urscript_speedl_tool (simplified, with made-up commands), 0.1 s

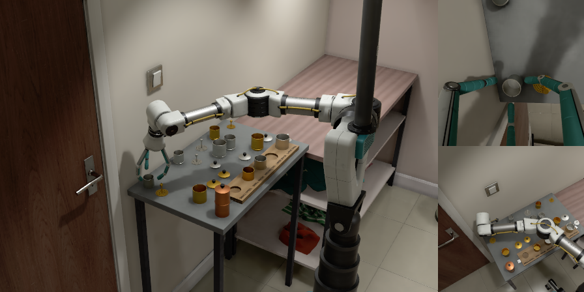R -265 1167 1767, -20 97 13, 31 19 -93, 66, tips 0 -39 199, 34 20 200, -34 20 200. Base. Camera 1223, 0 51 86, 100 0 0

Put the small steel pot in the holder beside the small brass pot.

speedl(in_tool([-0.001, -0.005, 0.033, 0.00, 0.00, 0.00]), a=5)
rq_move(190)
set_thumb([0.000, 0.035, 0.000])
set_index([-0.036, -0.016, 0.000])
set_middle([0.026, -0.016, 0.001])
set_base([0.000, 0.000, 0.00])
